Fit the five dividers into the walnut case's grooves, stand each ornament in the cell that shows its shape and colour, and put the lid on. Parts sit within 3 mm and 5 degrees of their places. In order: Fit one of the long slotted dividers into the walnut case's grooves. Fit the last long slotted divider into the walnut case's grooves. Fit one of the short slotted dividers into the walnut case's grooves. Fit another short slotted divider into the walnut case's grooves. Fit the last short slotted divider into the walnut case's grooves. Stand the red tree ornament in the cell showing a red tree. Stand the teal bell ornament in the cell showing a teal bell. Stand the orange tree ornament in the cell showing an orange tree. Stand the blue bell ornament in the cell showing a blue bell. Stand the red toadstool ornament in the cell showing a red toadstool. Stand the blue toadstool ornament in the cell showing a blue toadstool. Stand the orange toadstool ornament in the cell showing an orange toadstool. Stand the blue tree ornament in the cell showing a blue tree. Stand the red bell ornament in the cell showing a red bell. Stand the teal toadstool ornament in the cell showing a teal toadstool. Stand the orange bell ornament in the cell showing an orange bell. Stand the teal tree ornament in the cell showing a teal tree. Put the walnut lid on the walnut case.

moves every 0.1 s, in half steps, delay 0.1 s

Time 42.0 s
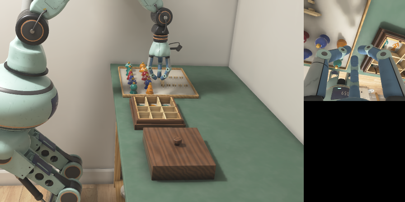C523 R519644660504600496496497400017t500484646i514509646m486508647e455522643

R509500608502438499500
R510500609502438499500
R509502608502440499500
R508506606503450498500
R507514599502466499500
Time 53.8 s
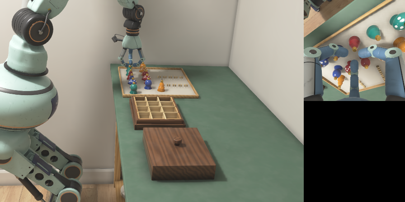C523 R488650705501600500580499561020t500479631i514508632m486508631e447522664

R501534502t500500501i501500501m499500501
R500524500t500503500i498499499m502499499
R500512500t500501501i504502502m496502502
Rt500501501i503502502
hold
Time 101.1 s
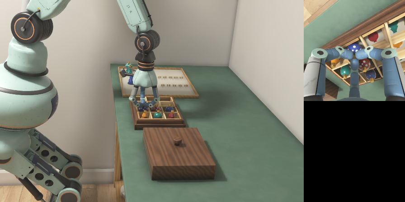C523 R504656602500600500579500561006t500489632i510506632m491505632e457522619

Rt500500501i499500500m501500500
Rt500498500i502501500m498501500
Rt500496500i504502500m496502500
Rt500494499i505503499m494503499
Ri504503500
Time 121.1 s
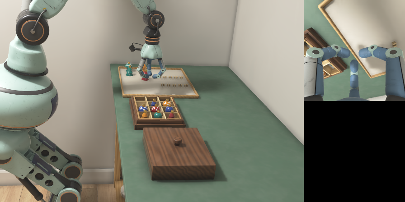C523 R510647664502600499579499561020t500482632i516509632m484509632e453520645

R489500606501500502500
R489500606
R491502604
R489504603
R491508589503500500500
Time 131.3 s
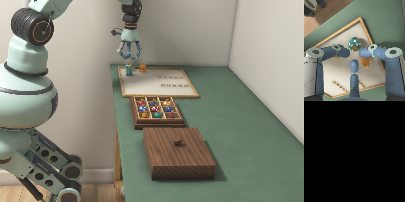C523 R484649734500600500579500561020t500482633i516509633m484509633e447531679

hold
R500502500
R500518500
R500532500
R500532500
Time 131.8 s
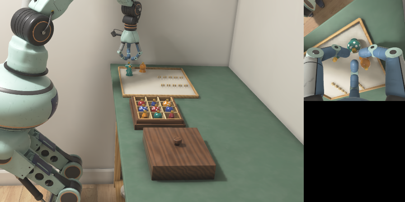C523 R484652734500600500579500561020t500482633i516509633m484509633e447532679

R500524500
R500514500
hold
hold
Rt500505500i496497500m504497500
hold
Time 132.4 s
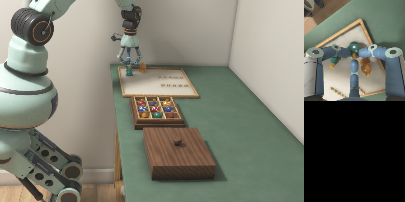C523 R484656734500600500579500561020t500482633i516509633m485509633e449535681

Rt500505500i495497500m505497500
Rt500505500i495498500m505497500
Rt500504500i495498500m505497500
Rt500500499i499500499m501500499
Rt500502497i496498496m504498496
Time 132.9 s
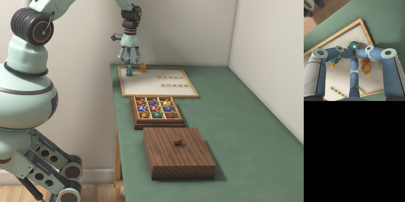C523 R484656734500600501579500561008t500488634i510506634m490506634e449535681

Rt500505496i493496494m507496494
R500498500t500507495i491495493m509495493
R500480500t500506496
R500458497
R504436489t500505497
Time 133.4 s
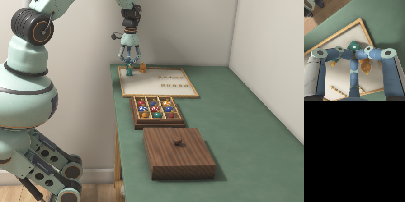C523 R484653734500600500579500561006t500489632i509506632m490505632e448534680

R510424477
R522438447
R534462420
R540484405
R540496402
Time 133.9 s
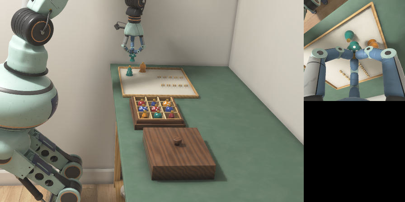C523 R489639723500600501579499561006t500489632i509506632m490505632e445524669

R540500399
R540500399
R539500401
R540500399
R540500399
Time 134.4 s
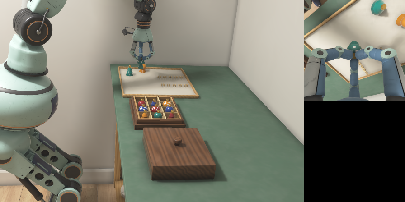C523 R501639693500600501579499561006t500489632i509505632m490505632e447519656

R540500402
R541500401
R541500401
R542500398
R540500399
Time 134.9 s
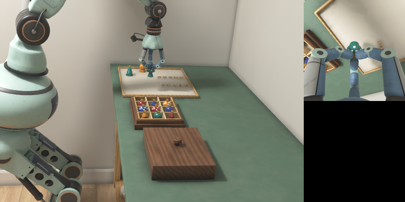C523 R512639666500600501579499561006t500489632i509505632m490505632e450518645

R540500402
R540500402
R540502402
R537506405
R529514426
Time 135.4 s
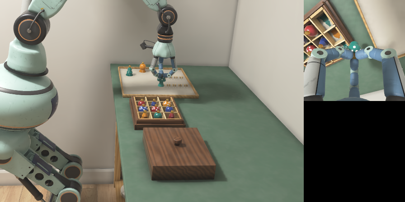C523 R522639639500600501579500561006t500489632i509505632m490505632e455520635

R520518451i493495495
R511514476
hold
hold
Rt500504498i494496496m506496496
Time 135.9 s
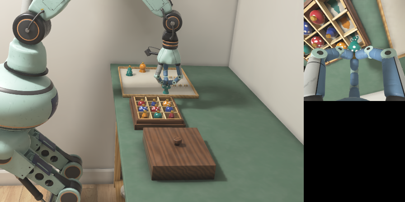C523 R526642630500600500579500561006t500489632i510505632m491505632e459524631

R500504500t500503498i495496497m505496497
R500520500
R500540500
R500552500i495497496
R500554500
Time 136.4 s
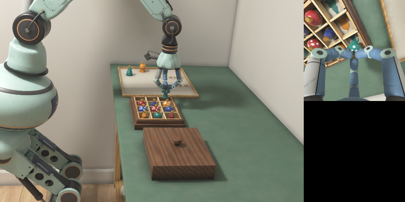C523 R526648630500600500579500561006t500488632i510505632m490505632e461526631

R500542500
R500528500
R500514500
hold
hold
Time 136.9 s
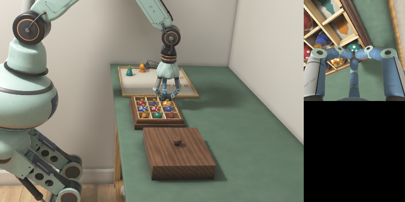C523 R526656630500600500579500561006t500488632i510505632m490505632e466531631

Rt500502499i497498498m503498498
Rt500500501i499500500m501500500
Rt500498500i502501500m498501500
Rt500496500i504502500m496502500
Rt500494500i505503500m494503500
Rt500495500i505503500m495503500
Ri503502500
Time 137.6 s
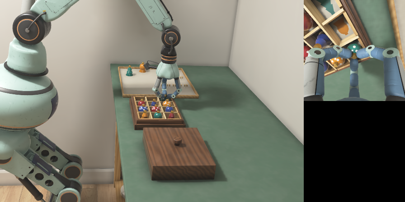C523 R526656630500600500579500561012t500485632i513506632m488506632e466531631

hold
R500486500
R500466500
R497458515t500501500
R489464541
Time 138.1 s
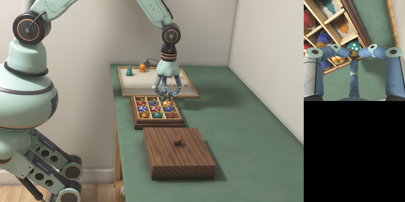C523 R526653630500600500579500561021t500481632i516509632m484509632e464529631

R483476569
R479488593
R476496605
R474498609
R474500609
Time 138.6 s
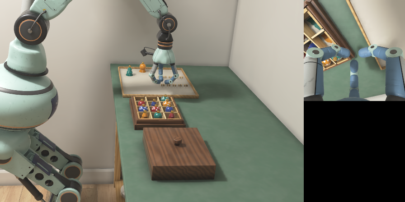C523 R522647649500600500579500561021t500482632i516509632m484509632e459524639

R474500609
R474500609
R475500607
R476500608
R474502609
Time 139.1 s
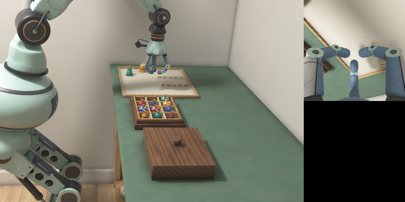C523 R515647679500600500579500561021t500482632i516509632m484509632e457525652

R473502608
R474500609
R476500608
R476500608
R475502607
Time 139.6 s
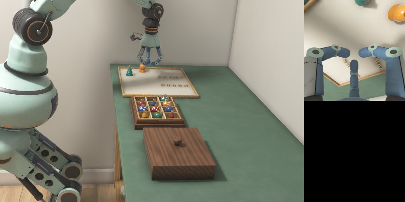C523 R508647709500600500579500561021t500482632i516509632m484509632e455530666

R475502604
R479506593
R485514568
R491514540
R496508518
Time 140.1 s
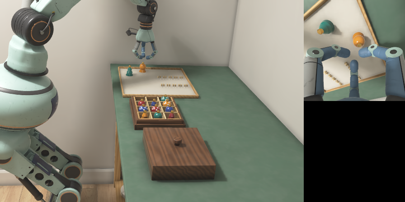C523 R502649734500600500579500561021t500482632i516509632m484509632e454539679

hold
hold
hold
hold
R500516500
